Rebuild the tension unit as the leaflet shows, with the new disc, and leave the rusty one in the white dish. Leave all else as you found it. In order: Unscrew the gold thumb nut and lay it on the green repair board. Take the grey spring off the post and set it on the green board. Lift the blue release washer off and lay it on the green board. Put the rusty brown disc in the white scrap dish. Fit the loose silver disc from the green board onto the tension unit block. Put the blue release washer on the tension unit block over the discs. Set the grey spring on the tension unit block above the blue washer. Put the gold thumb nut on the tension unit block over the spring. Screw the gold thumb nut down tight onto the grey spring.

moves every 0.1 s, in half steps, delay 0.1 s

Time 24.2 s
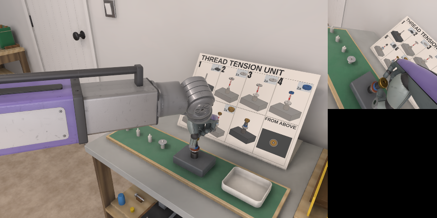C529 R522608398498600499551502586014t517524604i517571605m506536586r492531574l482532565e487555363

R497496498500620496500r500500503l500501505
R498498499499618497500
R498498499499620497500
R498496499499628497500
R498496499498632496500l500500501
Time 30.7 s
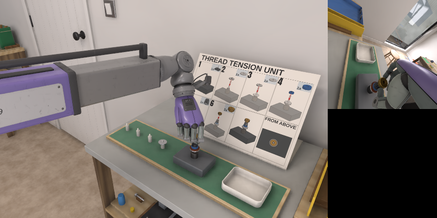C529 R521607399501600501499501400009t517528604i518567605m507536586r491531579l482533571e499555410

R498498499499516502500t500498500i500499500
R499498497t501500499i501497498m500500499r500499498l501500499
Rt501503498i501495497m500498496r500499496l501499496
R501498498499484502500t501505498i501494497l502499496
R499498497500440500500m500498496r500499496l502499496
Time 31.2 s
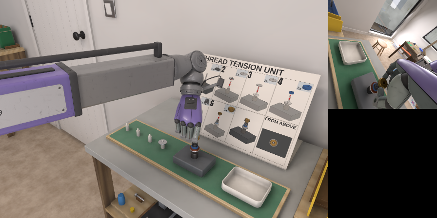C529 R521607399500600500486500401007t517528603i518565604m507535584r491531576l482532568e501555411

R500498496500396500500t500505499i501493498m500498496r500499496l502500496
R499498495500372500500t500503499i501495498m500498496r500499496l501499496
R500496496500366500500t500504499i501494498m500499496r500499496l501499496
R502498497501364498500t500505498m500499496r500499496l501499496
R502498497501364498500i501493497m500499496r500499496l501500496
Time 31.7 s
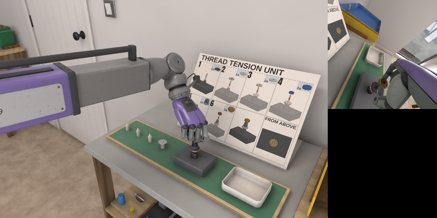C529 R521607398499600500569501427004t518529604i518564605m507533578r492529572l484530562e479555397

R502498497503364499500m500499496r500499496
R501498498503366499500t499504498i501494497m500499496r500499496l500500498
R501498498504374498500r500500496
R503498499504378498500t499503499i501494498m500500497r500500496l500501499
R503496499504382498500
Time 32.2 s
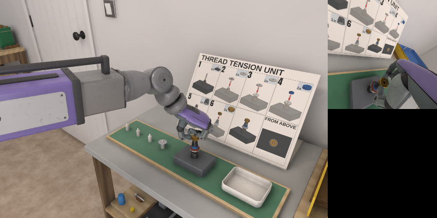C529 R522607398499600499596502528003t518530603i518565605m507531573r492528567l484530557e476554372

R503496499503382499500t499503498i501493497m500501498r500500497
R502498501504380500500
R502498501503372502500
R502496501503368502500
R501496503503364502500
